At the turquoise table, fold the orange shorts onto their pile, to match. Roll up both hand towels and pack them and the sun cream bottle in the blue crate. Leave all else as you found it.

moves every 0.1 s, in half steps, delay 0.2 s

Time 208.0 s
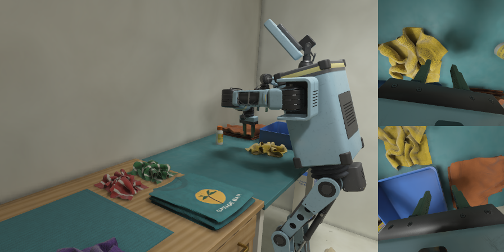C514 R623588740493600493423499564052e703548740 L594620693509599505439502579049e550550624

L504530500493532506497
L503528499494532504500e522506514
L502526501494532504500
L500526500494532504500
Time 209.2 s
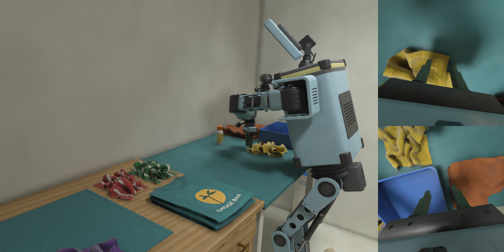C514 R623588740493600493423499564052e703548740 L595638692501600492485508599046e562559630

L500520500
L500512500
L500508500
hold
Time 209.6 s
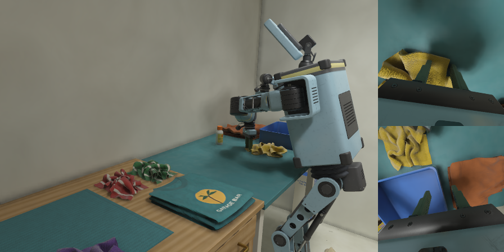C514 R623588740493600493423499564052e703548740 L595641692501600492485508599045e563561630

hold
hold
L500508496500500500495
L501508494500500500488
L502506490
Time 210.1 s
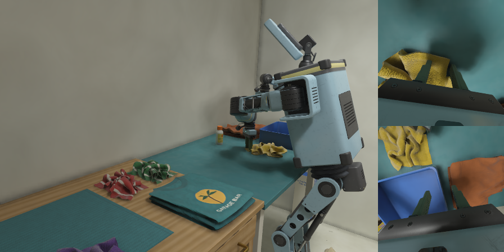C514 R623588740493600493423499564052e703548740 L595642692501600493485507599045e563561630

L501506487497500501491
L501506487
L501506489498500499495
L501504489
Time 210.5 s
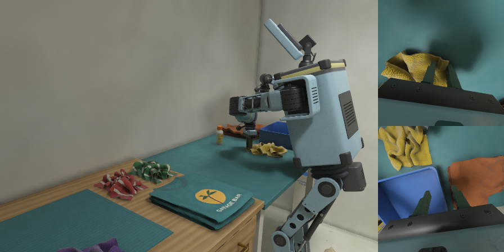C514 R623588740493600493423499564052e703548740 L595642691501600493485507599025e562561629

R500500500 L500504491500500500494
L501504489
L500506491500500500493
L501504494500500500493
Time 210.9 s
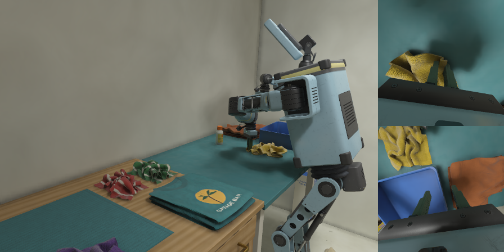C514 R623588740493600493423499564052e703548740 L595641689501600492485508599014e560561629

L499506497500500500495e498494499
hold
L499506497
hold
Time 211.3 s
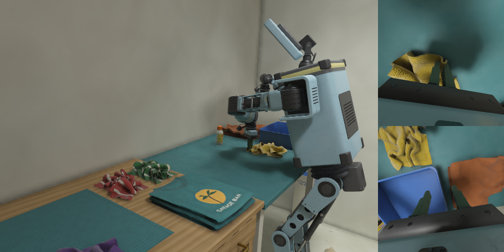C514 R623588740493600493423499564052e703548740 L596641688501600492485508599008e560560628

hold
R501506489501500498497 L492490494504488500500
R503512479 L482478492510476502500
R501516474502498496500 L475474488512472503500
R500518476 L475478487510474502500
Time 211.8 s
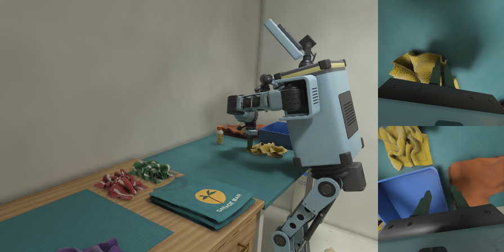C514 R624589738494600493423500564049e703548740 L595640687501600494480506598005e558559628

R498520475501500498500 L476488485506478501500
R496520474501500498500 L479496484502480501500
R494522475503500497500 L479500479500482500500
R494522475 L477500478500482500500
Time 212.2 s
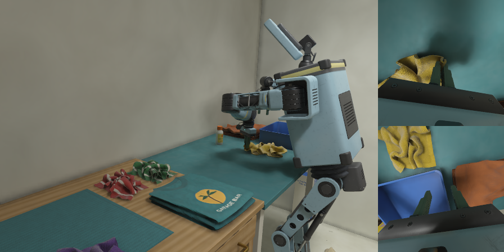C514 R624593733495600494423500564049e703549740 L589636684500600500462500593005e551556622

R493522473 L477500478500482500500
R491522472501500498500 L477500478500482500500
R489524471503500499500 L476500476500482500500e479492479
R489526471503500499500 L476500476500482500500
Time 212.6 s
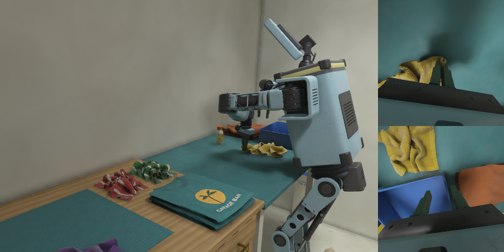C514 R622597727497600496423500564049e701551740 L585636680500600500450500587005e546556618

R487528470502500496500 L475502473498482499500
R486528469502500496497 L476504471498482499500
R483528470503500499500 L476502471500482500500
R483528470503500499500 L474502470500482500500
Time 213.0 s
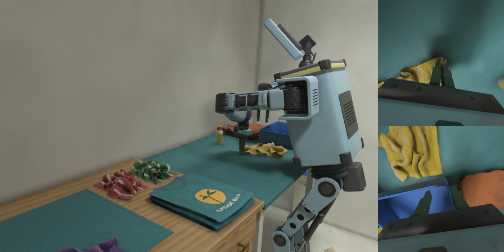C514 R619604720499600497423501564045e695555740 L579637674500600500438500578005e540555611

R482530468 L475502469500482500500
R480530467503500499500 L476502467500484500500
R478532466503500499500 L474504466500484500500
R477530468 L476504467500484500500e481494469
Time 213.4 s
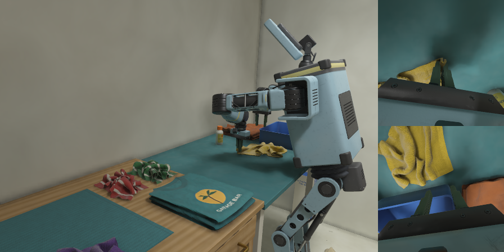C514 R616609714499600499423500564046e690558740 L574637668500600500429500571005e536555606

R484518482501500498500 L484502477500488500500
hold
R502502501
hold
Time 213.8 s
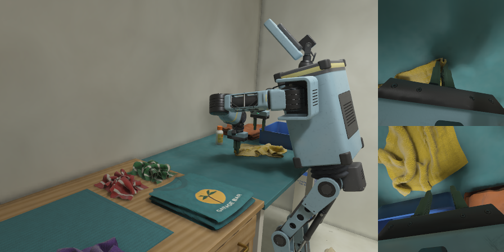C514 R612614708501600500423501564046e683562739 L570637662500600500423500563005e533554600

R500500500
hold
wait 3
R464520506499488497500
R431540510497478497500
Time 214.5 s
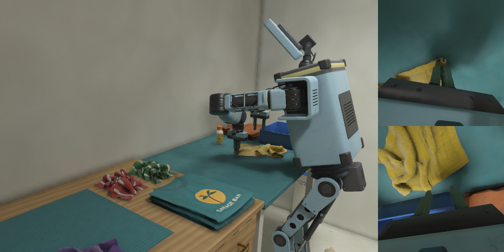C514 R612614708500600500423500564046e683562739 L570637662500600500423500564005e533554600

R423548511497474497500
R429546511497472497500
R439542509497472497500
R448538507497474497500
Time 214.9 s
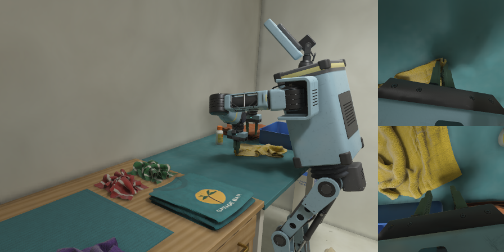C514 R599622710503600498414504551046e673566737 L569637662500600500423500564005e533554600

R464536506499474497500
R476534504499476497500
R490530502499484497500
R497528501
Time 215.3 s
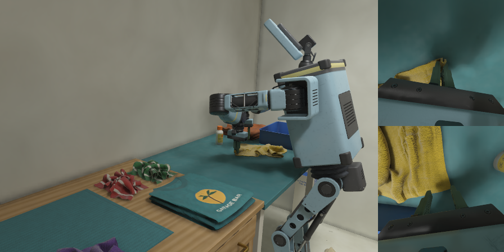C514 R590630712507600498406507533046e661569733 L570637662500600500423500564005e533554600

R499526502
R500526500
R500524500
R500522500
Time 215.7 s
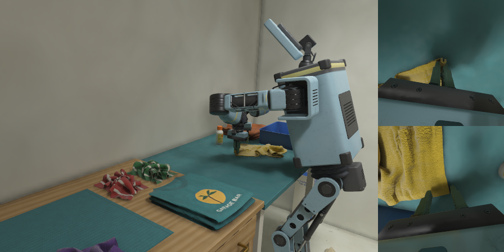C514 R589637712508600498404508528046e659571731 L570637662500600500423500564005e533554600

R500518500
R500514500
R500508500
hold
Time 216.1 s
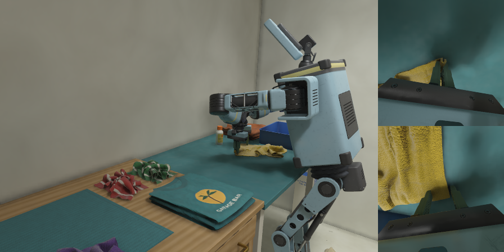C514 R589641712508600498404508528046e659573730 L570637662500600500423500564005e533554600

hold
R503504499500500500494
R508504497500500500488
R511502496
R511502496500500500493
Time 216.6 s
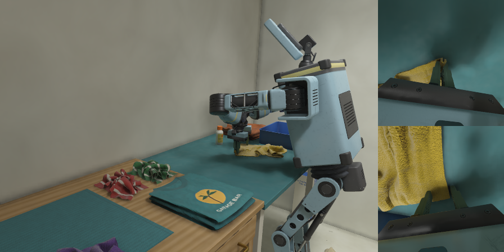C514 R589641712507600498404507528043e659573730 L570637662500600500423500564005e533554600

R510502498
R508502497500500500494
R510502498
R510502498498500499494
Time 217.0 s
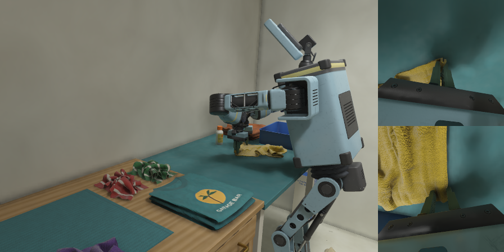C514 R590641711507600498404507528026e661573731 L570637662500600500423500564005e533554600

R510502498
R507502499
R505502498
hold
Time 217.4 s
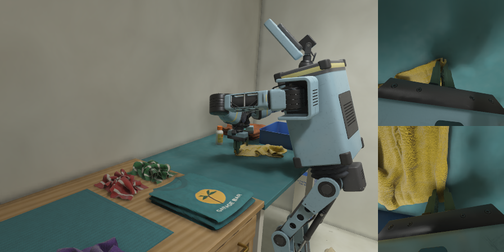C514 R592641711507600497404508528014e662573731 L570637662500600500423500564005e533554600

hold
R502502501500500500493
R502502501500500500493
R502502501500500500493
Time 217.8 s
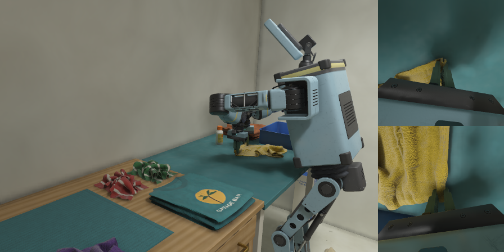C514 R593641711507600498404508528014e663573731 L570637662500600500423500564005e533554600

hold
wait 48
R503478497503508503500 L498480499501498503500
R506452492505514509500 L496460500504494506500
R506438492506514511500e520472518 L494450499506494507500
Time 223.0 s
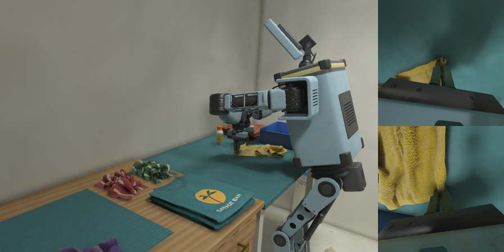C514 R593641710507600498404507529007e664573732 L570637662500600500423500563005e532553599

R506440492506514511500 L495452498504494506500
R503440493506516511500 L492450498504494506500
R502440495506516511500 L491448500506492507500
R500438496504514511500 L489448499506492507500
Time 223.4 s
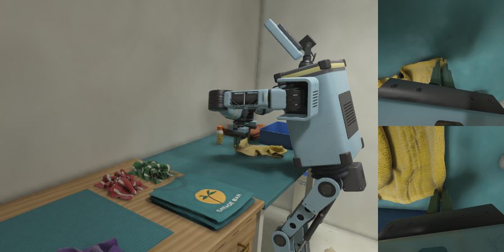C514 R594629709500600501407499538007e667569734 L569628662496600503420495560005e531548598

R500438496504514511500 L489448499504494506500e496462494
R500438496506516511500 L491446500504494506500
R498438499506514511500 L489444499505494509500
R496438500508510512500 L487444499507498510500
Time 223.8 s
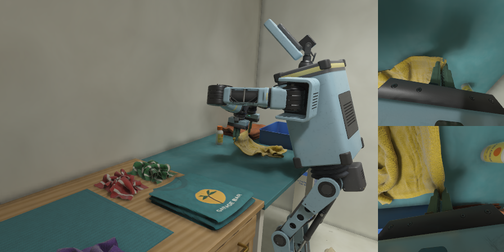C514 R594616708492600505413490548006e670564737 L566616662491599507418489556005e529541596

R496438500509506513500 L484442501508502512500
R491436500509504513500 L483440503509504513500
R489436499509504513500 L481438502511504514500
R487436499509504513500 L479436502511504514500e499454482
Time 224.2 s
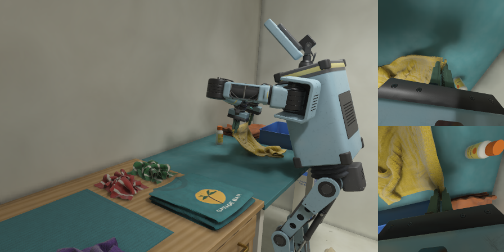C514 R594602708483598512418479554006e671559738 L564604662484598511418480554005e529534594

R487436499511506514500 L479436502510504516500
R485434500511506514500 L479434503509506515500
R485434500509504513500 L476434504509506515500
R483434499509504513500 L476432504511504514500
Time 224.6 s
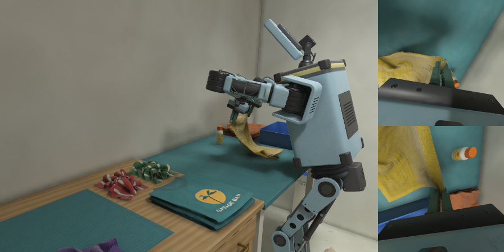C514 R591589708473594519423467555007e669554739 L559590663474595520423467554005e528525590

R483434499511504514500e487452500 L477432503511504514500
R483434499511504514500e488440501 L476430504511504514500
R485432500511504514500e487448499 L475430506510504516500
R485434500509504513500e486456496 L476434504509504515500
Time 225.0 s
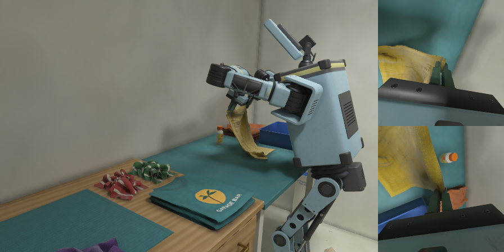C514 R587572708464589529429454554007e665543739 L554574664464589529429454554005e529515584

R482428501510504516500e492440494 L478428505510504516500
R481430502512504517500e494446495 L478432505513502515500
R481430502512502517500e492460494 L478432505514502517500
R480430504514500517500 L475430506514500517500
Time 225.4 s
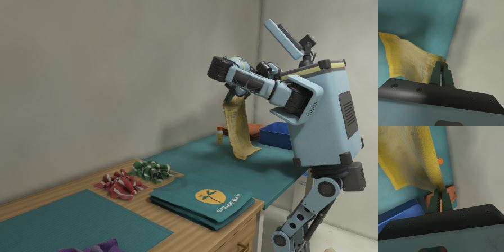C514 R584559708457583535436444552006e663534738 L549561665457583535436444553005e530510581

R480428506514500517500 L475426506514500517500
R480428506514500517500 L475428506514500517500e511470481
R477426507514500517500 L477426507514500517500
R476426509515500516500 L477426507514500517500
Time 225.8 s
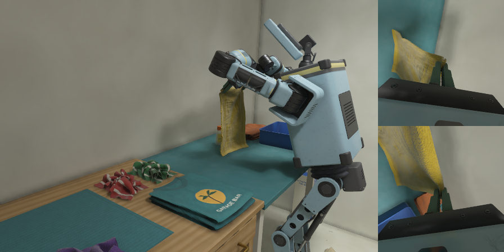C514 R580544708447573543444432547006e661527737 L544545666448573543444432547005e531505577

R476426509515500516500 L475428506516500518500
R473426510516500518500 L475426506516500518500
R473426510516500518500 L475426506514500517500
R473424510514500517500 L476424509514500517500e511478485
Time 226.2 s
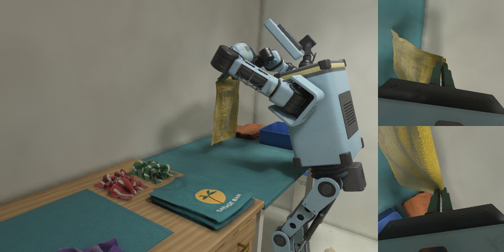C514 R575528710439561550453421539006e659520735 L539530668439561551453421539005e533500573

R476428509512500517500 L479430508515500516500
R486456507508500510500 L487454505508500510500
R495484502
hold
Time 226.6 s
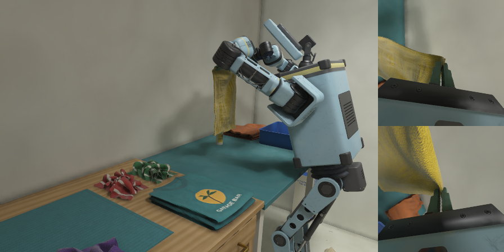C514 R569513712432548556463412530006e657515733 L534514669432547556463412530005e535496570

L500502500
hold
hold
hold
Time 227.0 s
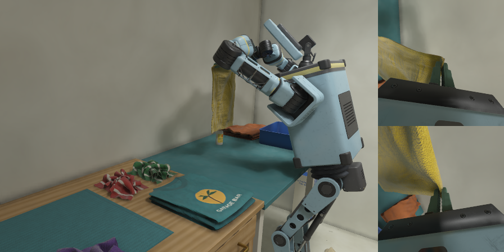C514 R568511712431546557465411529006e657514732 L533512670431545557465411529005e535495570

R502502501
hold
hold
hold
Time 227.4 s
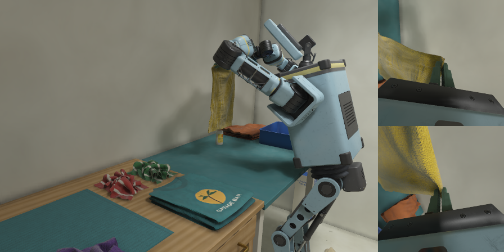C514 R569511712431545557465411529006e657514732 L533512670431546557465411529005e535495570

hold
hold
hold
hold
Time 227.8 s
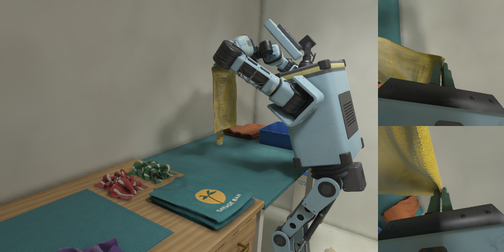C514 R569511712431545557465411529006e657514732 L533512670431546557465411529005e535495570

hold
hold
hold
hold
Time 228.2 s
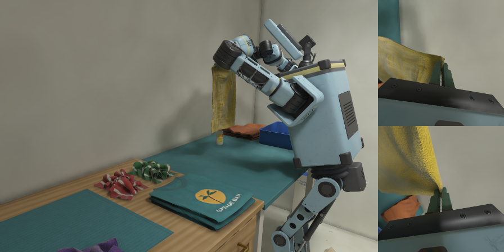C514 R569511712431546557465411529006e657514732 L533512670431546557465411529005e535495570

hold
hold
hold
hold
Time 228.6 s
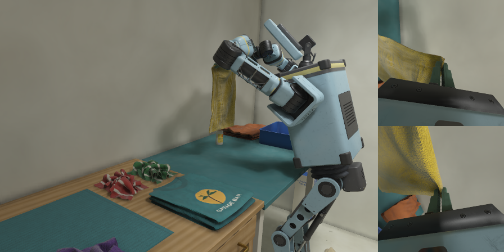C514 R569511712431546557465411529006e657514732 L533512670431546557465411529005e535495570

hold
hold
hold
hold
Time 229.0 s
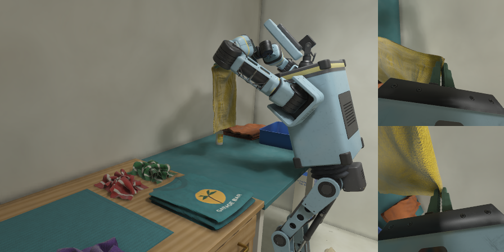C514 R569511712431546557465411529006e657514732 L533512670431546557465411529005e535495570

hold
hold
hold
hold
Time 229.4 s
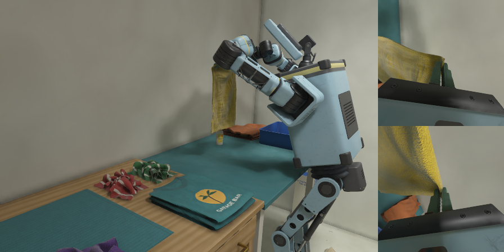C514 R569511712431546557465411529006e657514732 L533512670431546557465411529005e535495570

hold
hold
hold
hold
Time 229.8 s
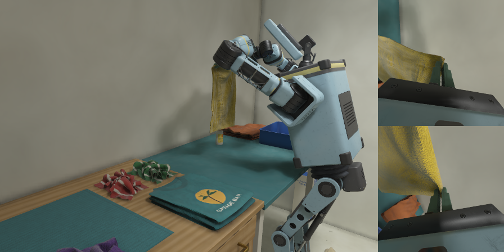C514 R569511712431546557465411529006e657514732 L533512670431546557465411529005e535495570

hold
hold
hold
hold
